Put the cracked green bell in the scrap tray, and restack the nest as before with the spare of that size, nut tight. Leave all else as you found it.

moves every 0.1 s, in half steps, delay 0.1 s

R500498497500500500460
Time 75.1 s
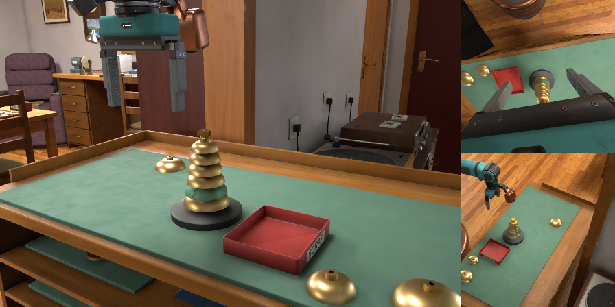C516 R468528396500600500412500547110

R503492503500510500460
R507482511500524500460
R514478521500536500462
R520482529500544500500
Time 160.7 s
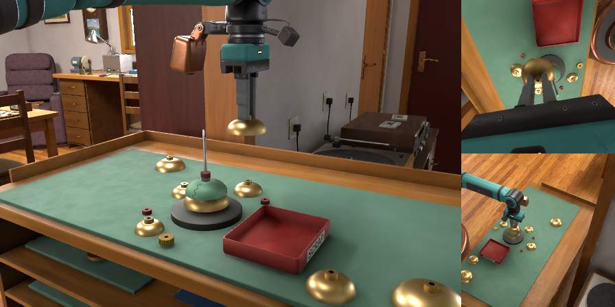C516 R509540427499600500455500411015

R594596502501530498500
R588604502500530500500
R581608502498528499500
R571610501498526499500
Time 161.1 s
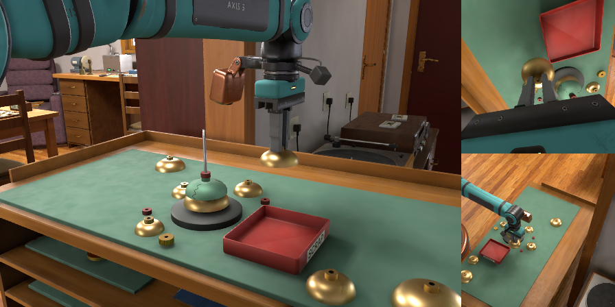C516 R525556427499600500441500419015

R560610499501524498500
R542596498501520498500
R527582499501516498500
R513560500
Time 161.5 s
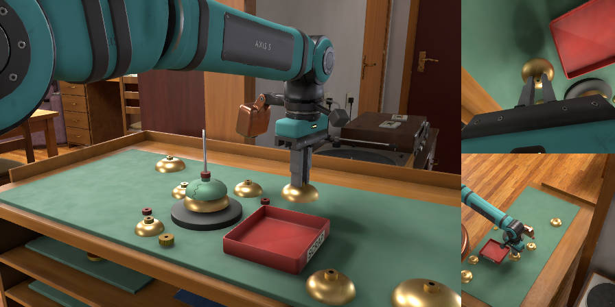C516 R534575427500600500431500428015

R503542500
R498522499500502500500
hold
R498502499
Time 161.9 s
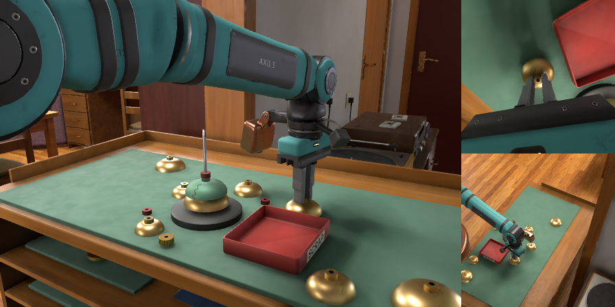C516 R535580427500600500429500429015

hold
hold
R498496499
hold
hold
hold
R498496499500500500517
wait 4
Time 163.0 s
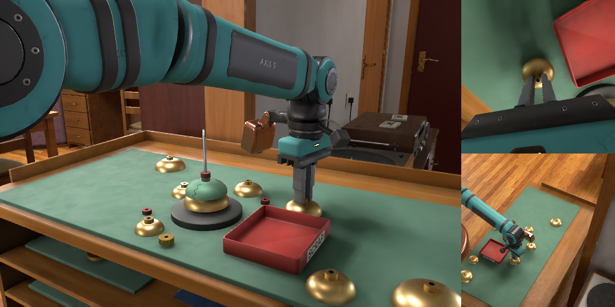C516 R535580427500600500429500430021

hold
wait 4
R498488499
R496472499
R490438497497492495500
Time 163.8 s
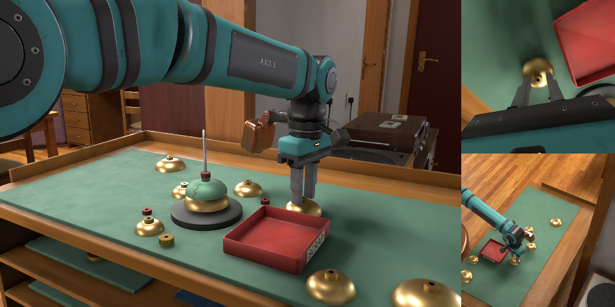C516 R535579427500600500429500430032

R480406496492484491500
R460382496489476486500
R438376494487470481500
R418380493485468480500
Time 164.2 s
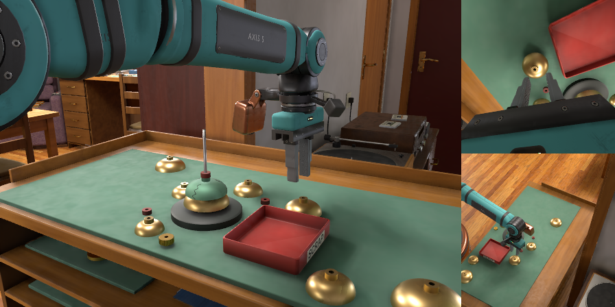C516 R530563427506600495437500422032

R404388491485466477500
R393398493485466477500
R384410494486466476500
R377420493488466477500
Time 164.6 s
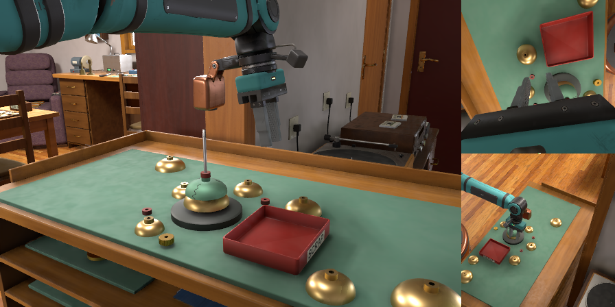C516 R515547426520597490453500412032

R374432493490466477500
R379450494491470480500
R391468494494476482500
R419490496496482486500
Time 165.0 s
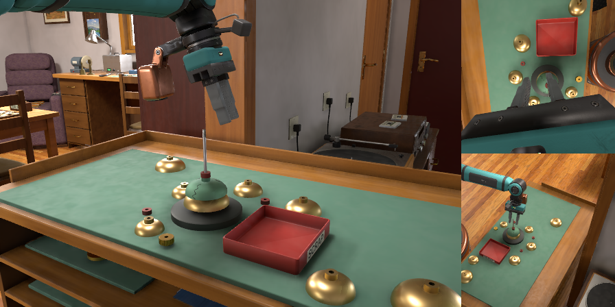C516 R496538426533594489469500405032

R448504497496488492500
R473508499
R488506498
hold
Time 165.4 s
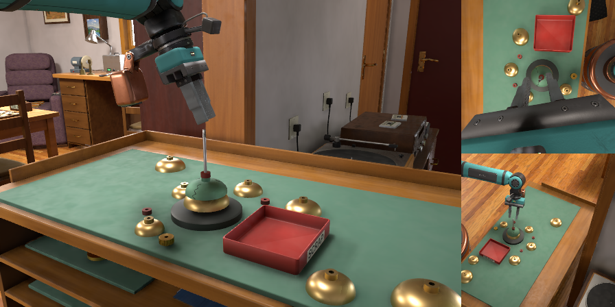C516 R489539426537592489473500404032

hold
hold
hold
R500518497
R500542497
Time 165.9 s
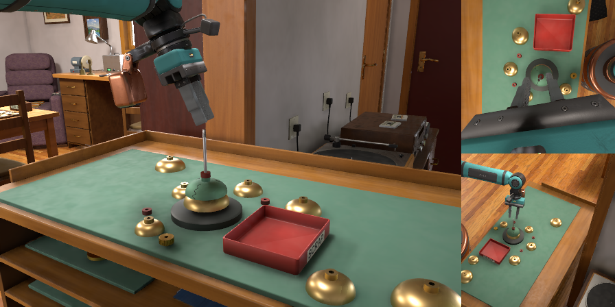C516 R489540426537592489474500404032

R500568497
R500584497
R498592499
R500592497
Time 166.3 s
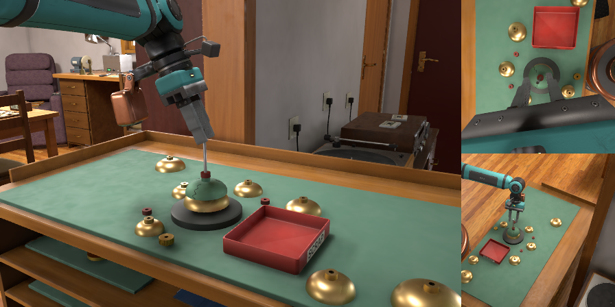C516 R489552426537592489473500404032

R500582497
R500566497
R500540497
hold
